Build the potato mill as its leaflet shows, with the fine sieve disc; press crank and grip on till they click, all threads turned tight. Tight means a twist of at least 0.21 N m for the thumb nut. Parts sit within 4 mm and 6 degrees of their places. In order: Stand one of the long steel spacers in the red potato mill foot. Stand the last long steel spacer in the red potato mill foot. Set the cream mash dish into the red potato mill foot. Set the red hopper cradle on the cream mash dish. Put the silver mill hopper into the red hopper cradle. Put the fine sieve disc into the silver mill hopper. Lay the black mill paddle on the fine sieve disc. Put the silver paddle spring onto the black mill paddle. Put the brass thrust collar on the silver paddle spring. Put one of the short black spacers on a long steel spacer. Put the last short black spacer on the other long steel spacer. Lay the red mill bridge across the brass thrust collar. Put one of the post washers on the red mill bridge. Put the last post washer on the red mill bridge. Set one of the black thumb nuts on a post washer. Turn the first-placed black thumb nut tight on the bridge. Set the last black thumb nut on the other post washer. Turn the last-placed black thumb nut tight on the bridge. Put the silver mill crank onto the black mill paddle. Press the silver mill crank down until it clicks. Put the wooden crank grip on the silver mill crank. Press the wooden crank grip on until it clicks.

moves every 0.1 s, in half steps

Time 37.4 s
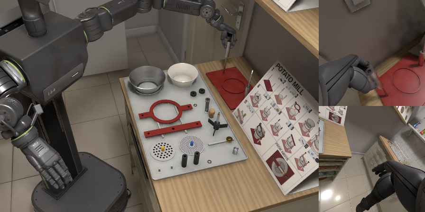C545 R432681372500600500583500444081t513490603i518589604m503590605r489590602l476588586e340656368 L583712562507594467401502486012t511473604i520449605m505449605r491464547l482465543e483663583

L498550506462500493500
L498544506469500493500
L497548503480498496500t504484495
L498558501488498497500
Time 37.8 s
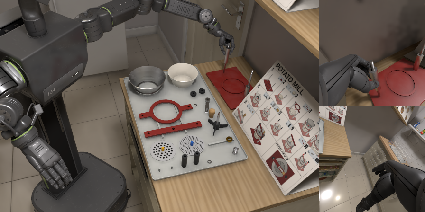C545 R432682372500600500583500444081t513490603i518589604m503590605r489590602l476588586e340656368 L583720563509586450401503486012t511473604i520448605m505449605r491464547l482465543e484665582

L498568499
L500572500498500499500
L500558500
L498542499
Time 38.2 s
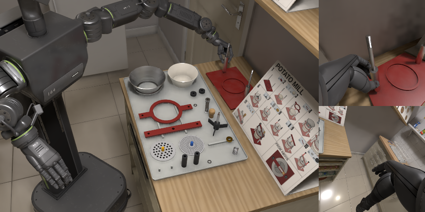C545 R432682372500600500583500444081t513490603i518589604m503590605r489590602l476588586e340656368 L584734563510585448401503486012t512473604i520448605m504450605r491464547l482465543e489668578

L498522499
Lt503483494m500505498
hold
hold
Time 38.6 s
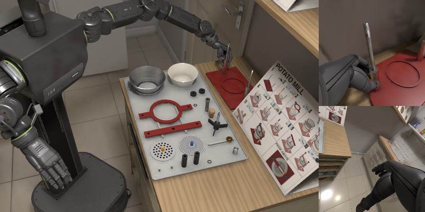C545 R431682372500600500583500444081t513490603i518589604m503590605r489590602l476588586e340656368 L583737563510585448401503486012t513473604i520448605m504450605r491464547l482465543e489670577

R498500499 L498498499
hold
Le498508501
hold
Le493516504
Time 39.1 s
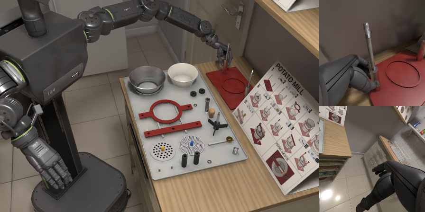C545 R431682372500600500583500444081t513490603i518589604m503590605r489590602l476588586e340656368 L583737563510585448401503486012t513473604i520448605m504450605r491464547l482465543e489670577

hold
Le493518504
hold
Le491518503
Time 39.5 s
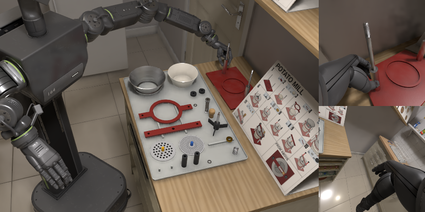C545 R431682372500600500583500444081t513490603i518589604m503590605r489590602l476588586e340656368 L583737563510585448401503486012t513473604i520448605m504449605r491464547l482465543e488673578

hold
Le491524503
L499498498
Le491528502
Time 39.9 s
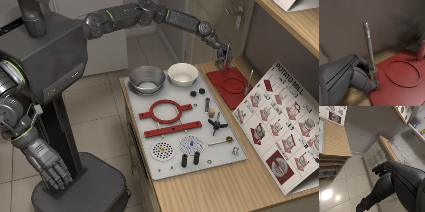C545 R431682372500600500583500444081t513490603i518589604m503590605r489590602l476588586e340657368 L583737563510585448401503486012t513473604i520448605m504449605r491464547l482465543e486676578

Le487532500
Le490538499
Le488540497
Le492542493
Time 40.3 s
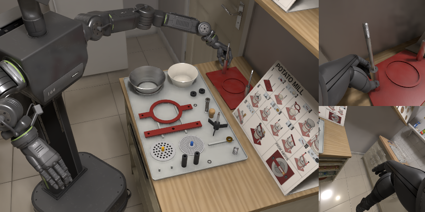C545 R431682372500600500583500444081t513490603i518589604m503590605r489590602l476588586e340656368 L583737563510585448401503486012t513473604i520448605m504449605r491464547l482465543e484682578

Lt501484494e491546489
Le492552483
Lt501490497i499506498m500503499e495548482
Lt501498500i500501500m500501500
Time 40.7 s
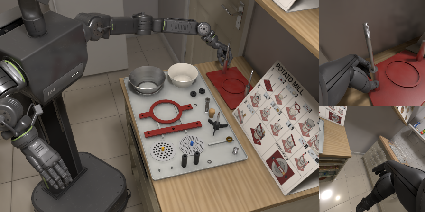C545 R431682372500600500583500444081t513490603i518589604m503590605r489590602l476588586e340656368 L583737563510585448401503486012t512473604i520448605m504449605r491464547l482465543e483690576

L498496499t501501500i500499500m500499500
Lt501502500i500499500m500498500
L498492508t500502500i500498500m500497500
L493482523t500502500i500497500m500497500
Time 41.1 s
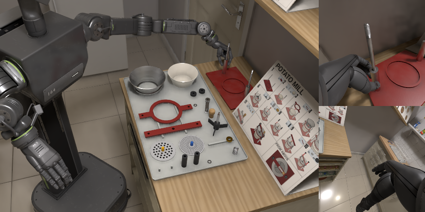C545 R432682372500600500583500444081t513490603i518589604m503590605r489590602l476588586e340656368 L583736564510585448401503486017t513476604i520445606m504447605r491464547l482465543e482692576

L484470541501504496500t500507500i500493500m500492500r500500501l500500501
L462456558505510489500t500508500i500493500m500491500r501503503l501502502
L439448559508518479500m501493500r500502505l500501504
L418448544512524472500r500501503l500501503
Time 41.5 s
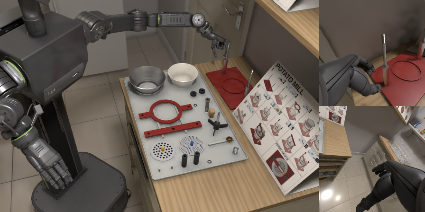C545 R432682372500600500583500444081t513490603i518589604m503590605r489590602l476588586e340656368 L578730572512585449401509491032t513483604i520439606m505438605r492466550l482467545e476689582

L407454526513526470500r500500502
L401460510514528469500r500500502l500500501
L402468500514528469500l501500501
L403476490514528469500r500500502l501500501
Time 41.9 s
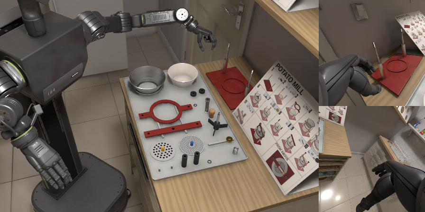C545 R431682372500600500583500444081t513490603i518589604m503590605r489590602l476588586e340656368 L560722576522586454405530511034t513484604i520438606m505437605r492466553l482467548e458696589

L405484484514528469500r500500502l500500501
L406488478514528469500l500500501
L408492473514528469500r500500502l500500501
L407498468514528469500r500500501l500500501
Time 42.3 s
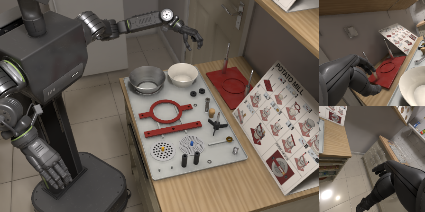C545 R431682372500600500583500444081t513490603i518589604m503590605r489590602l476588586e340656368 L543720572532585458416546530034t513484604i520438606m505437605r492466555l482467549e441705587

L406504464514530469500
L403510461511530470500
L400520458511528470500l501500501
L402534456510526472500
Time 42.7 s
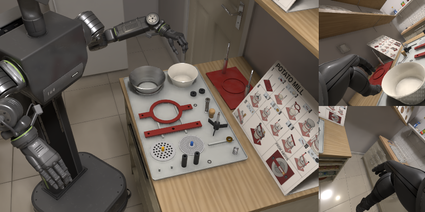C545 R431682372500600500583500444081t513490603i518589604m503590605r489590602l476588586e340656368 L526722566541581459433558547034t513484604i520438606m505437605r492466555l482467550e426714580

L416544460509522478500
L442548470506516485500
L468542480
L488528490
